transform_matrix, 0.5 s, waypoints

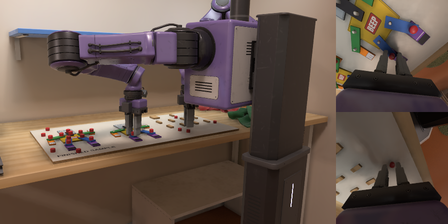R 274 -21 46, -1 0 -100, -86 51 1, 24. L 351 196 34, 0 0 -100, -97 -26 0, 25. Base. Camera -518 834 321, 72 -67 -19, -68 -73 1
right matrix: -0.509 -0.861 -0.005 0.274 -0.861 0.509 0.002 -0.021 0.001 0.006 -1.000 0.046; gripper: 0.024
left matrix: 0.256 -0.967 0.004 0.351 -0.967 -0.256 0.004 0.196 -0.002 -0.004 -1.000 0.034; gripper: 0.025
base: 0.000 0.000 0.000

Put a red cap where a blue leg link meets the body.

right matrix: -0.509 -0.861 -0.006 0.274 -0.861 0.509 0.001 -0.020 0.002 0.005 -1.000 0.025; gripper: 0.023
left matrix: 0.256 -0.967 0.004 0.351 -0.967 -0.256 0.003 0.197 -0.001 -0.004 -1.000 0.048; gripper: 0.024
